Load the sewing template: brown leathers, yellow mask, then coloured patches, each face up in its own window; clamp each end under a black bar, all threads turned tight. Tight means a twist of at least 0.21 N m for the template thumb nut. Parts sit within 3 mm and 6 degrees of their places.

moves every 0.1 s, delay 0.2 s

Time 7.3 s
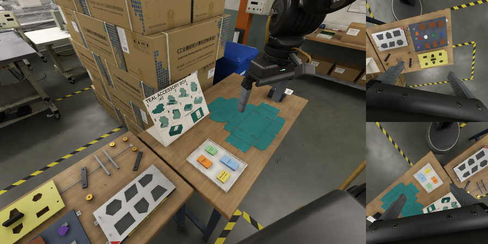C545 R555571340500600500406500465110e603482301 L365557281500600500406500465110e372484218 E480545

hold
hold
hold
hold
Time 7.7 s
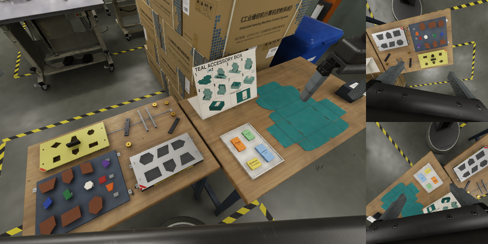C554 R587568318500600500400500497110e620479266 L388554323500600500400500497110e375481261 E498554

hold
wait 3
L498500499
L494501498
L487502496501499501500
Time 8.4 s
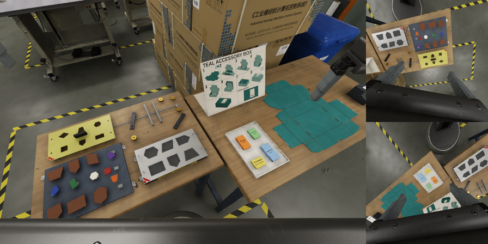C554 R589568316500600500400500500110e621479263 L391553326500600500400500500110e376481264 E500554

L481504493502499501500e492502488
L475506490502499501500e490503484
L470508487502498502500e488505481
L466511484502498502500e485508479
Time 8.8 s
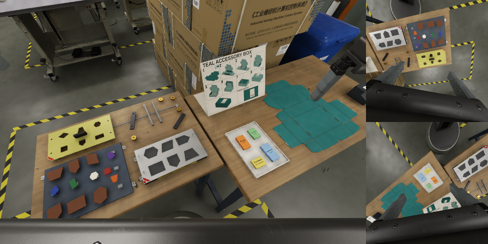C554 R589568316500600500400500500110e621479263 L386554325499600501400499499110e373481262 E500554

L463514481502499502500e483510476
L461518478502499502500e481513474
L460523475e480516472
L461528472501499501500e479519471
